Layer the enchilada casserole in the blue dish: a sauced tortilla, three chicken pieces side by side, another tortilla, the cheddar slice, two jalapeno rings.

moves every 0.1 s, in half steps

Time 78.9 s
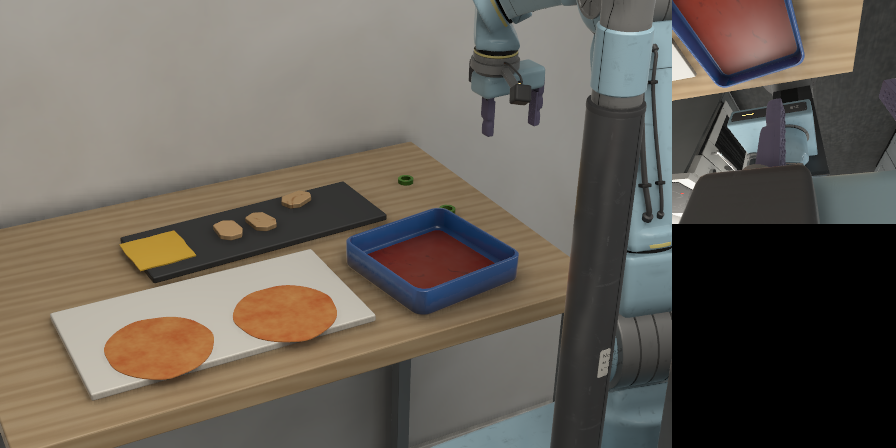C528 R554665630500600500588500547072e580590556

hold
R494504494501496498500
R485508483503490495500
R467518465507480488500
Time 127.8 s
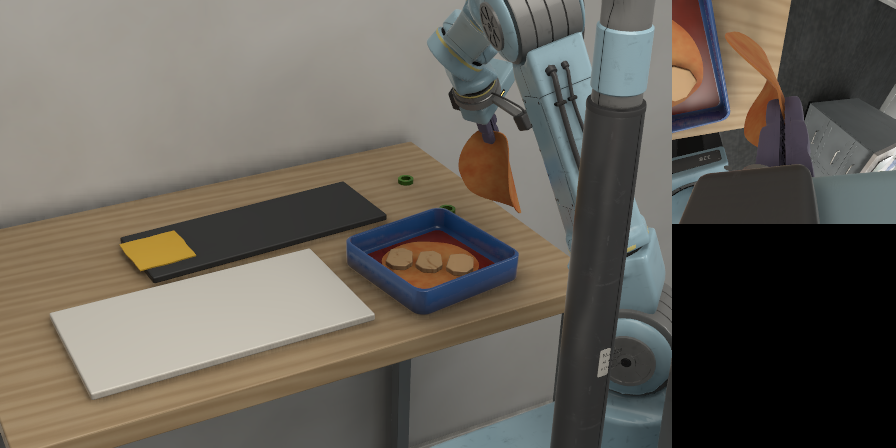C528 R557674647530587540552450570002e552595553

R497518501
R492534502
R478544493
R466544483
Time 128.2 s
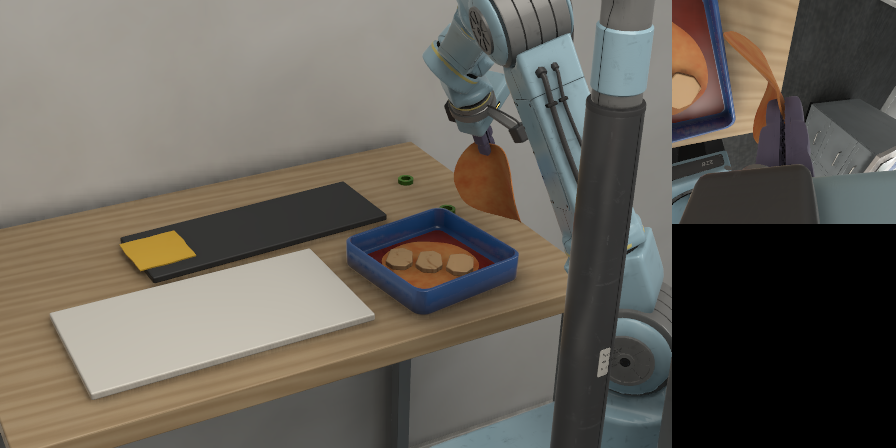C528 R555680646530587540552450570002e549596555

R456538472
R452534468
R453536466
R456542468
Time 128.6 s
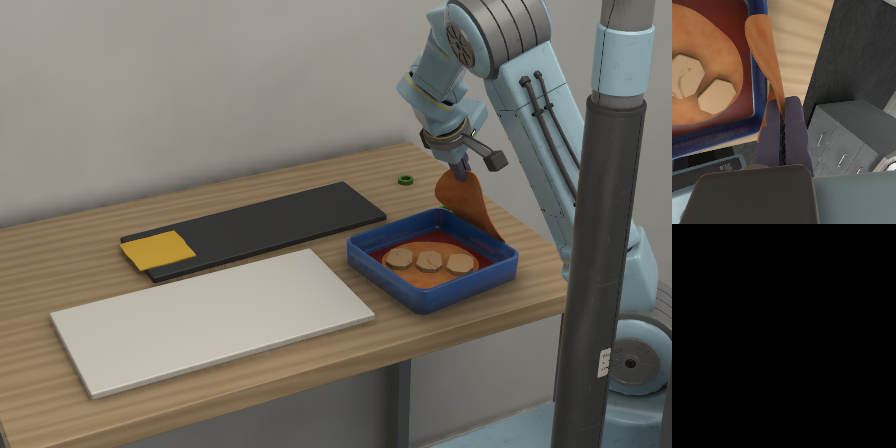C528 R545688640530587540551450570002e542599552

R458544469
R460546470
R460546470
R458546469
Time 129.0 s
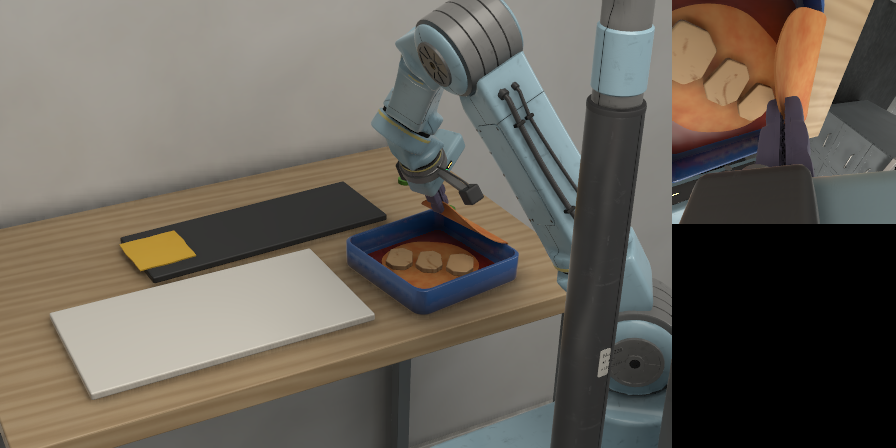C528 R536699633530587540552450570002e534603550

R461544468
R459544467
R459544467
R460542470e458530481
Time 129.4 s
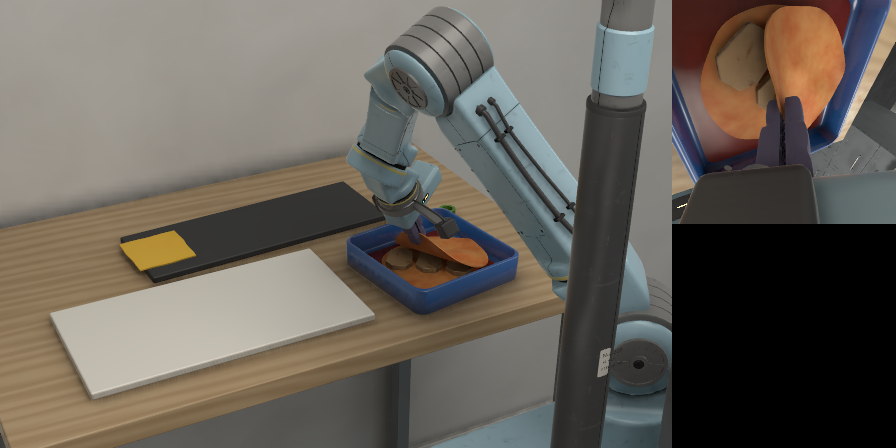C528 R528707627530587540551450570002e525608547

R466536474
R474526481
R487514490
hold
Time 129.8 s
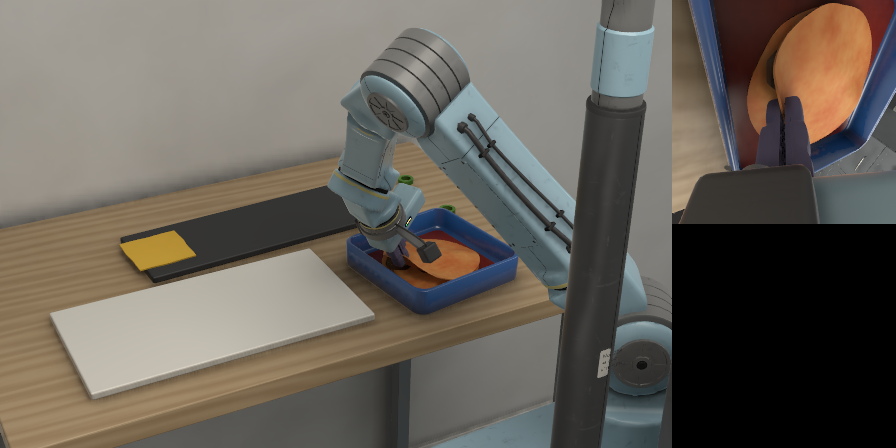C528 R522714622530587540551450570002e520613544

hold
R500500500
hold
R500500500500500500540
R500500500500500500540
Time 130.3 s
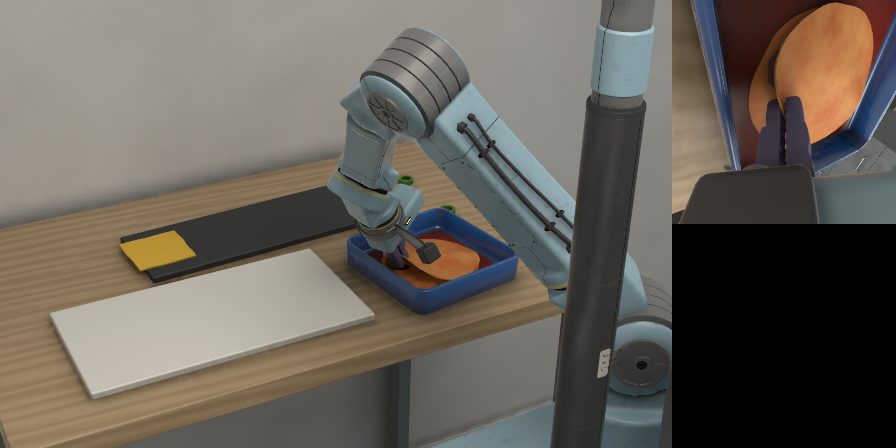C528 R521714622529587540552450570005e520613544

R500498500500500500540
R500498500500500500540
R500500500500500500540
R500500500500500500529
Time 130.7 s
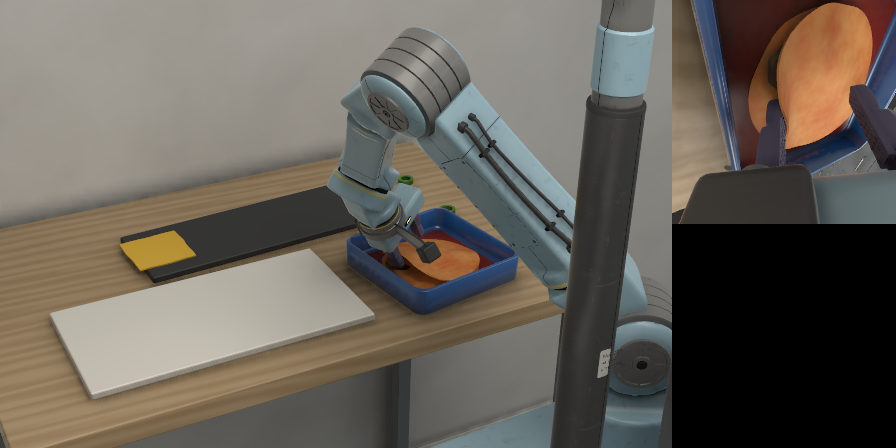C528 R521714622529587540552450570057e520612544

hold
R500500500
R498498499
R494488491
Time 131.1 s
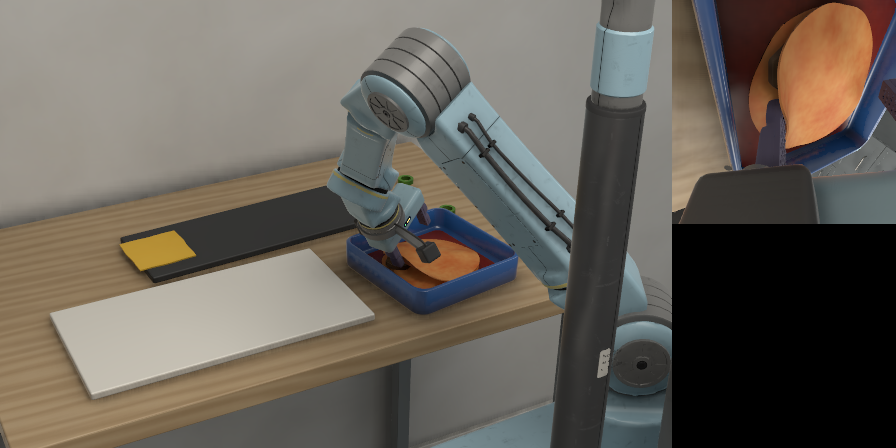C528 R521714621530587540552450570072e520612544

R487474483
R485458479
R486446482
R489440488
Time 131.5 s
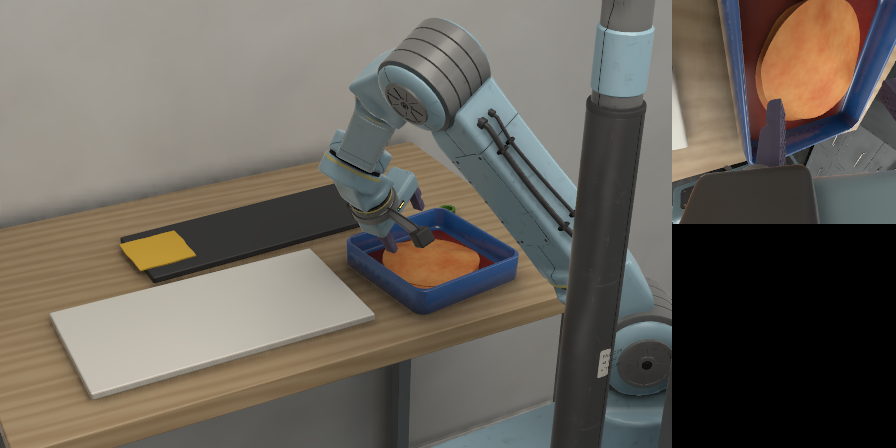C528 R518704617529587540552450570072e524608538

R489442495500498500500
R465456499502490501500
R434472504504482500500
R405488505506476501500
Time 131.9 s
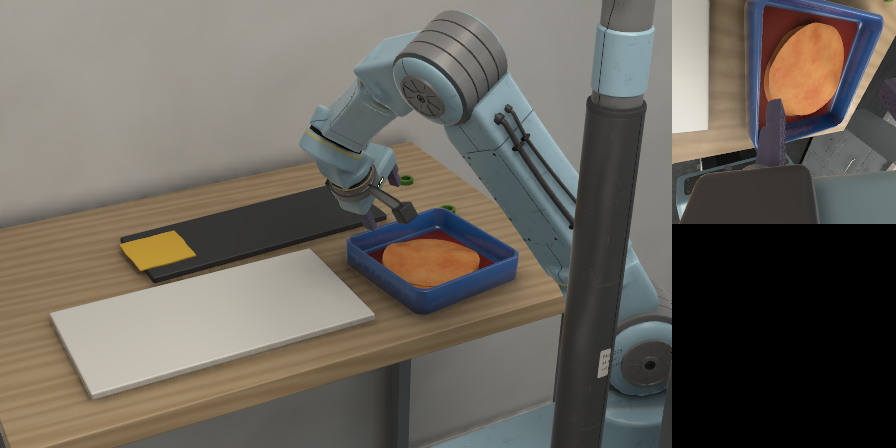C528 R508695617525586545545449573072e528605535

R393498506508472503500
R384500505511468502500
R382500504512468500500
R384500505512468500500
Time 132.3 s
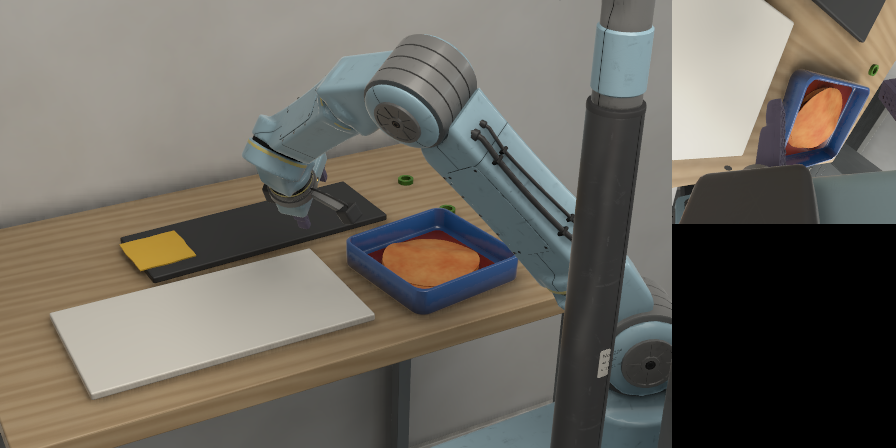C528 R486695618514583554530444577072e520611534

R385500506513468499500
R382500504515468498500e451546491
R382500504515468498500e451550491
R384500505517468496500
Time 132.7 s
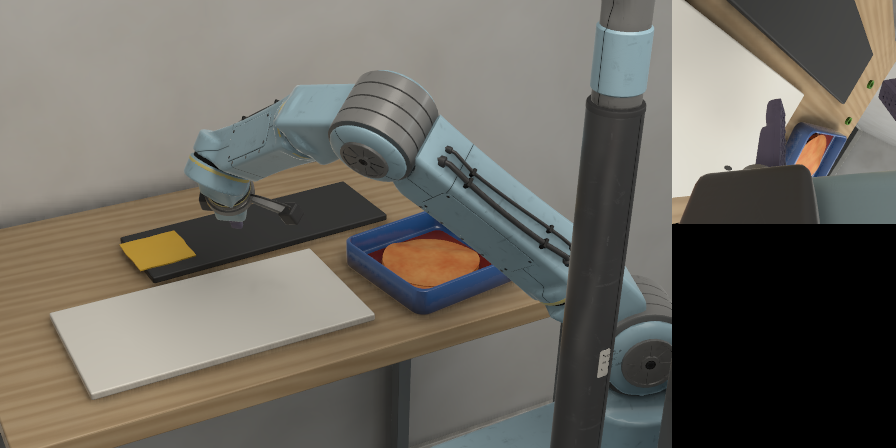C528 R460695618502577564510436576072e511620532

R384502508518470494500
R393512506518472494500
R411522506515476495500
R446528504511484497500
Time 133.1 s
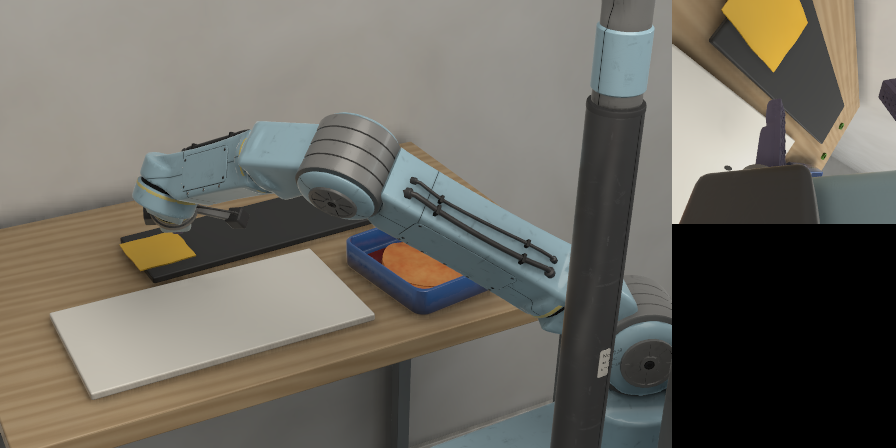C528 R436698619490568573491427567072e501633534

R476530501504492500500
R496518500
R502508501
hold
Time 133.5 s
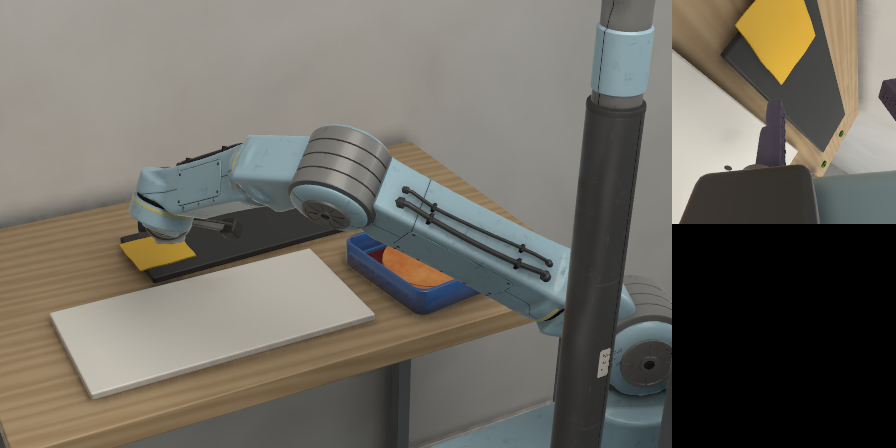C528 R434702619488567573489426566072e499636533

R500500500
R497502501
R488514500504500500500
R474532500507500500500
R452560501511498502500
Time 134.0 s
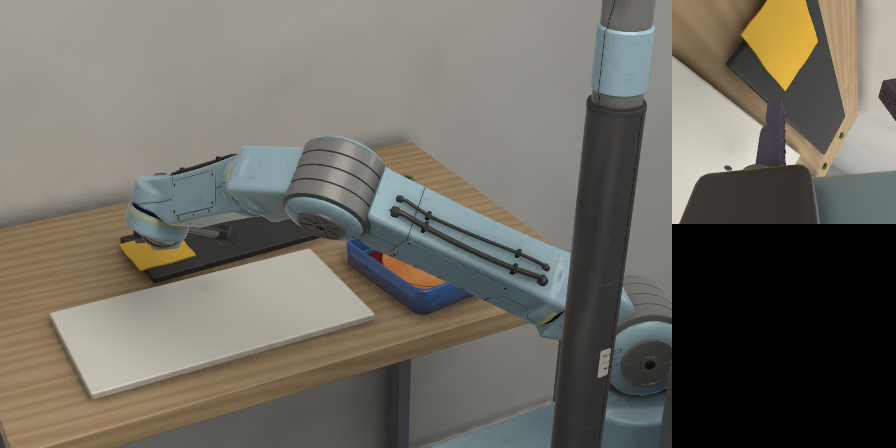C528 R432705619488565575489424564072e496641533

R440576505515498502500
R451570510512500503500
R472548515506500501500
R484522525
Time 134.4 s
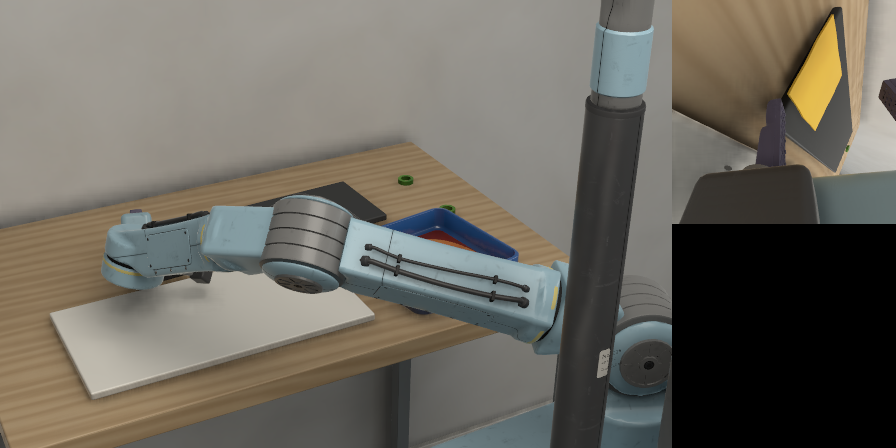C528 R422719621487559580490419558072e489659534

R484510530
R489502526
R492502516
R495502508
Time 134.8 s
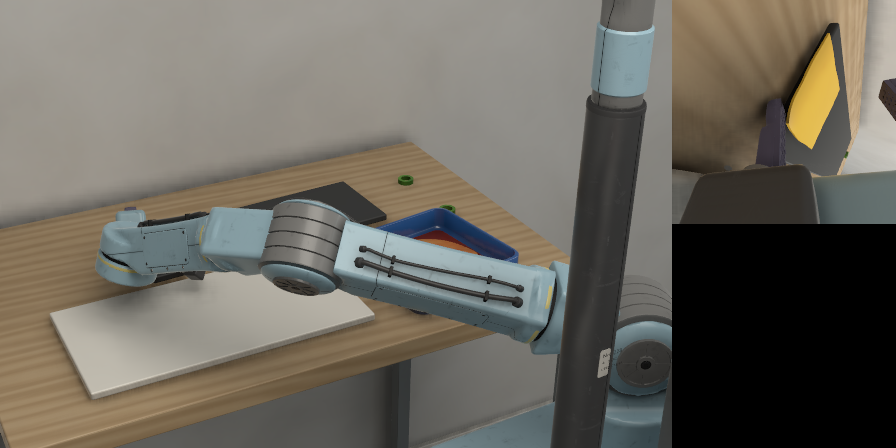C528 R419720626487559580490419558072e488662540

hold
hold
hold
R500488504500500500460
R497474508500500500460
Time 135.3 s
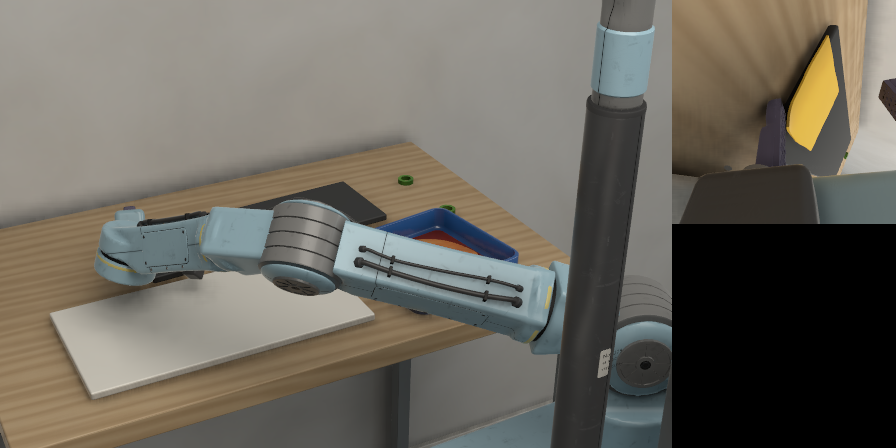C528 R419719626487559580490419558070e489662541

R501474510500500500460
R505490510500500500460
R508498510500500500460
R509500508500500500466
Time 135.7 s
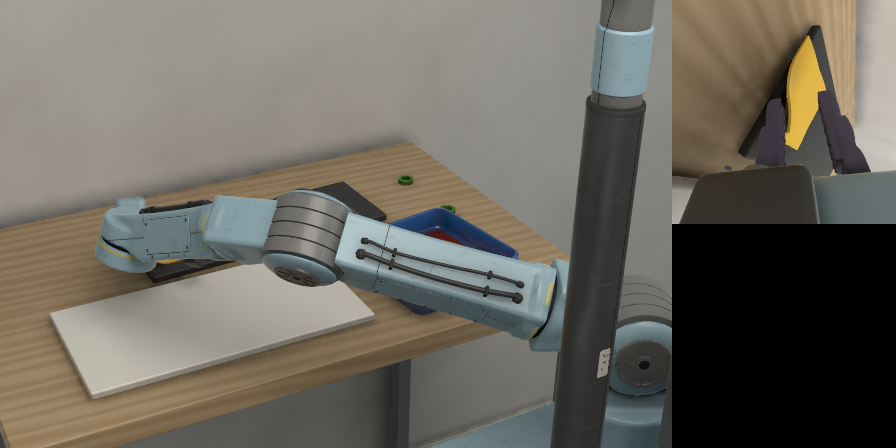C528 R420716629487559580490419558019e489660542

R506500506
R502496504
R501482506497500501500
R505460510496500500500
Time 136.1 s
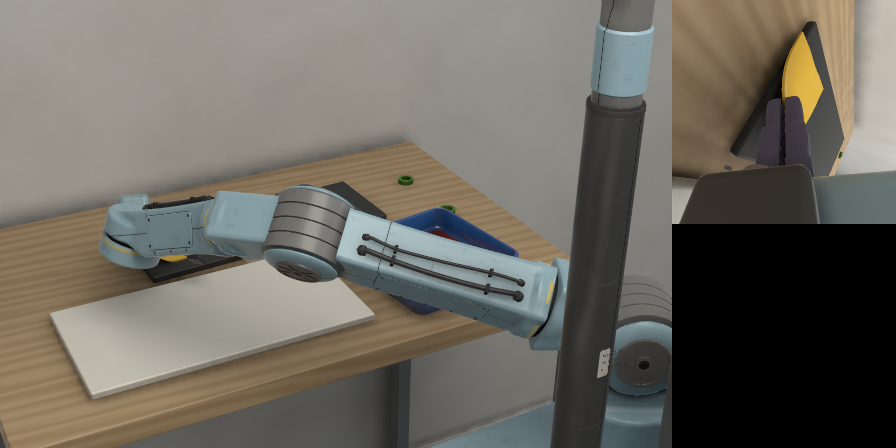C528 R420714630487559579490420559002e490659543

R511428521489500498500
R515400528485500498500
R522388533484498499500
R533392530485498498500
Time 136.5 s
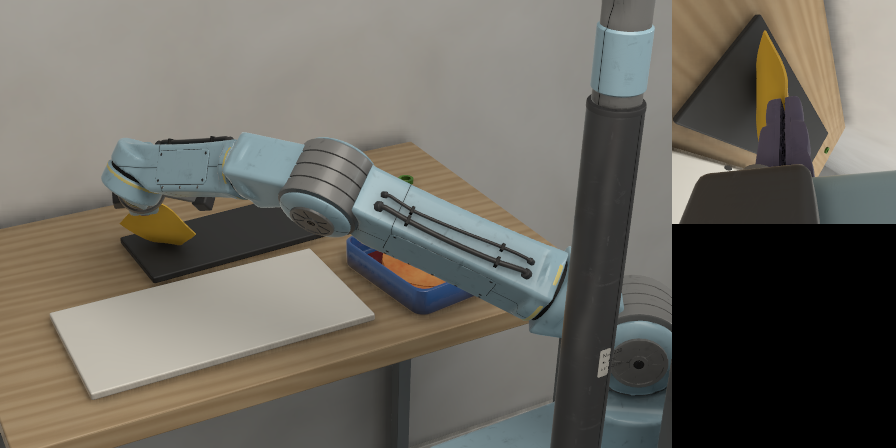C528 R423698635487566574489424565002e496646552

R562414525485500498500
R592440519485500498500
R606470512488500497500
R613490507491500499500e560416483
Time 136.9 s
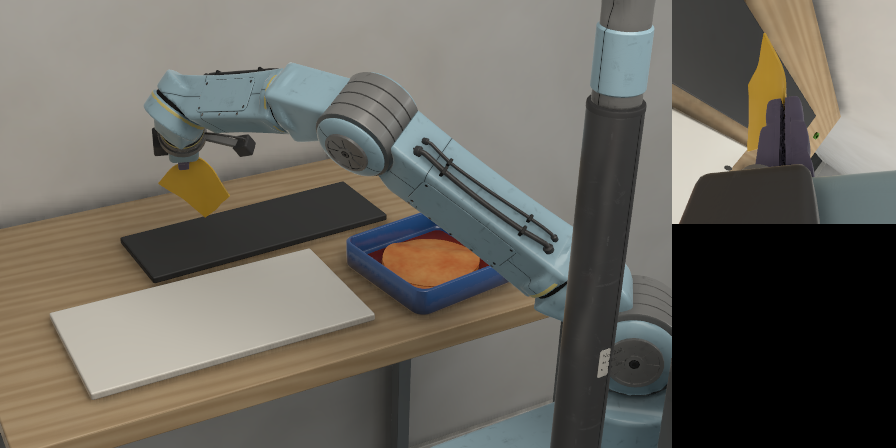C528 R442681640488574566487433573002e509627555

R616502504491500499500
R621502502492500497500
R624504505492500497500
R626504503492500497500
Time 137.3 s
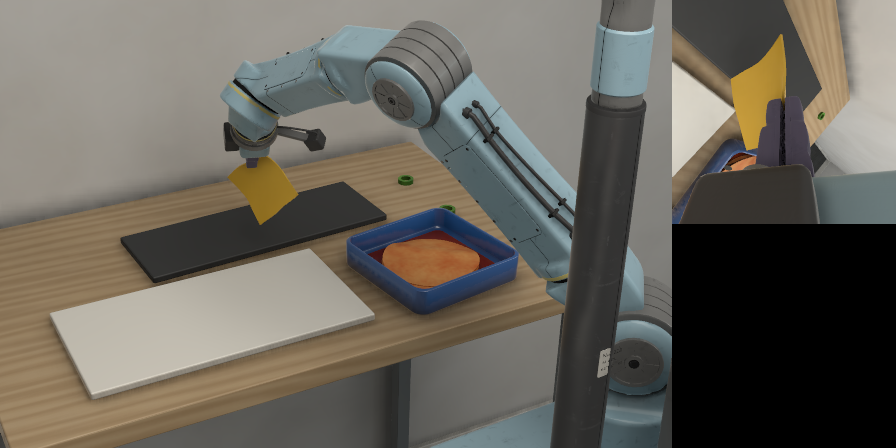C528 R468681642489577562487437576002e523611552

R624502502491500499500
R624502505489500498500
R624502505490500496500
R623502504492500497500
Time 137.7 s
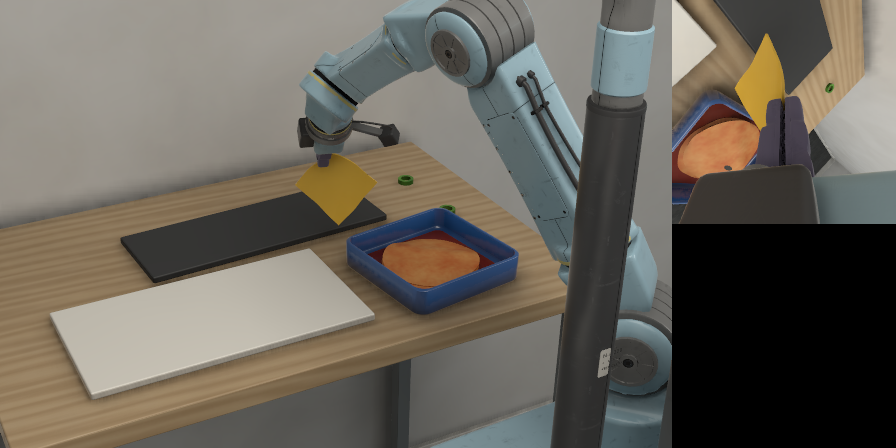C528 R492682643489581558486441580002e540600554

R623502503491500499500
R624502505491500499500
R623502504492500497500
R617500502492500497500
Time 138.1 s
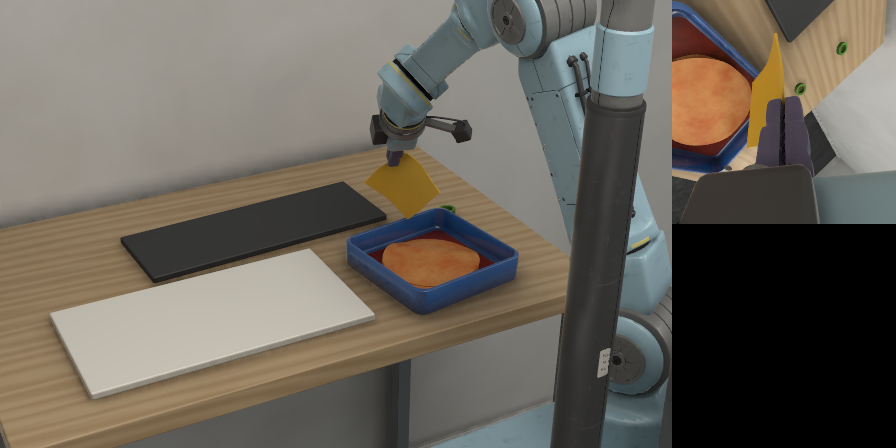C528 R522682644490585552485447583002e558594556

R592500503494500499500
R564502502496502500500
R531502500
R509500501498500499500
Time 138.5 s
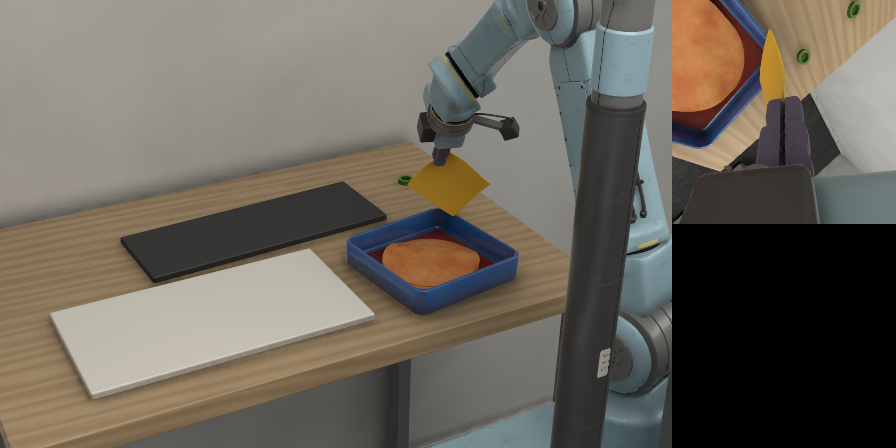C528 R537682644491586550485449585002e566592556

hold
hold
hold
hold
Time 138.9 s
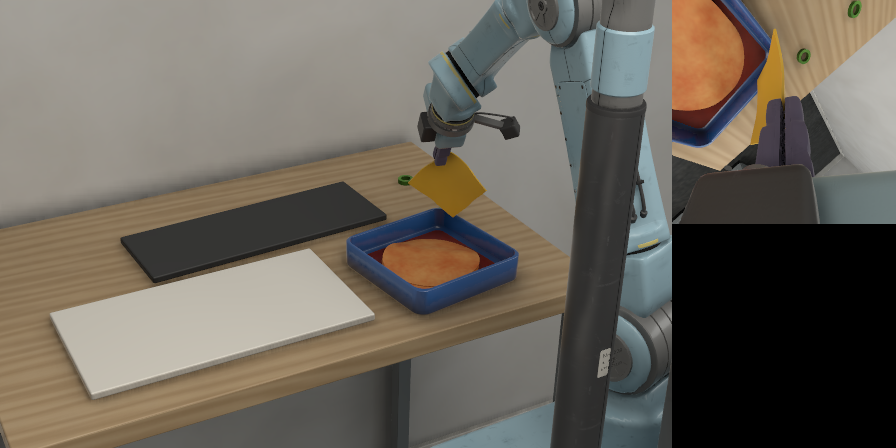C528 R537682645491587549485450585002e566592556

R500500500
hold
hold
hold
